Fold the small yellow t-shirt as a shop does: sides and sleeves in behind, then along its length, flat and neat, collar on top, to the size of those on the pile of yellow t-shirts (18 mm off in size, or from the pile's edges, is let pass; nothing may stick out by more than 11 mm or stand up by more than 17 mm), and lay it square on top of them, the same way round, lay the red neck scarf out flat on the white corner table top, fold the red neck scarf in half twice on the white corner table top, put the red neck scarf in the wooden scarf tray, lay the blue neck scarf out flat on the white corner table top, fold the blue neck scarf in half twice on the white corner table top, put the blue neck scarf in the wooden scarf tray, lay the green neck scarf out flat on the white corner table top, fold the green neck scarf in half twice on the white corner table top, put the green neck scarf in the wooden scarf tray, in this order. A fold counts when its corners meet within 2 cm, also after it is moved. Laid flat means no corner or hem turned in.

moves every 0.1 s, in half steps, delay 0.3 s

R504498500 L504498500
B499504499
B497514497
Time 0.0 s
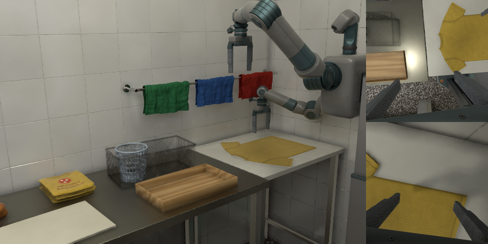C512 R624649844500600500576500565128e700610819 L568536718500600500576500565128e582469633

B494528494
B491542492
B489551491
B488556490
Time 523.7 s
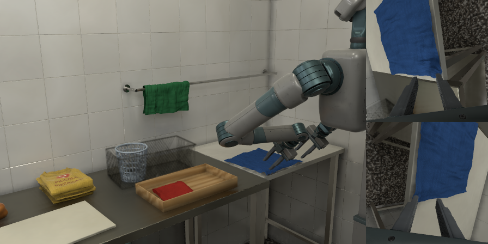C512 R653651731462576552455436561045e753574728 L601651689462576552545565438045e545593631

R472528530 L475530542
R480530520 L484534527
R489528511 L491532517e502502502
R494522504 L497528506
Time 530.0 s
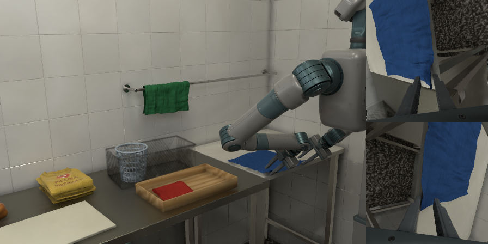C512 R656662729458571557458429557029e755581723 L603660688460574554544567440030e549598630

R505508490 L505508490
R503506492
hold
L502500496
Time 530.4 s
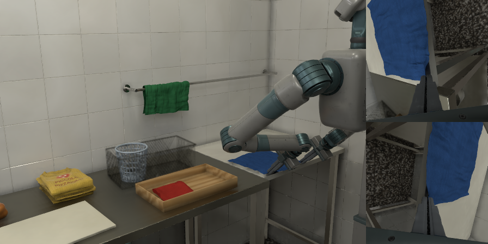C512 R657663728458570557458429557002e756582723 L603661687460574554544567440002e549599629

hold
hold
hold
R502500496494500495500 L498500498494500497500
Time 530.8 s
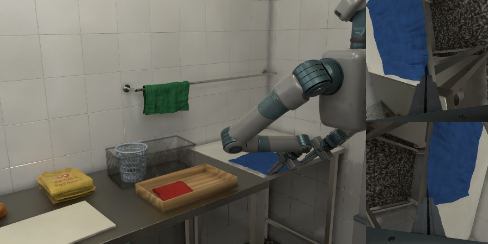C512 R658664728457570557459428556002e756582722 L604662686460574554544567440002e550599629

R502498496489500491500 L498502500487500491500
R502496498483500487500 L496502500481500486500
R500492498481500486500 L496504502476500480500e472472504
R500490498479500484500 L496502500474500478500
R500488498476500482500 L496502500472500478500
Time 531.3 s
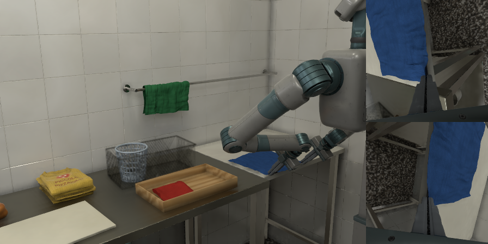C512 R658664727459573555457431558002e756581723 L604663686462577551545563437002e549599629

R500488498476500482500 L498502500470500478500
R500486496476500482500 L498500500470500478500
R500486496479500484500 L498500500470500478500
R500486496479500484500e472464528 L500500498472500478500
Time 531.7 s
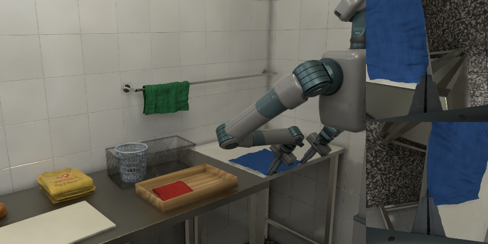C512 R658663728466582546451443566002e754577726 L603663687471588539552548429002e545595630

R500488498481500486500 L498500498476500480500
R500490498485500489500 L500500498481500484500
R500488498489500493500 L500494498
R500482496494500495500 L500484498
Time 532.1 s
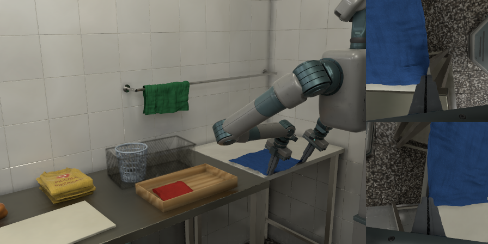C512 R658661728474590536447456572002e751572731 L603664687482595524556530423002e542591630

R502472498496500496500 L500470496
R502462496496500496500 L500458496502500502500
R502452496496500496500 L500444496
R502444496494500495500 L500436496
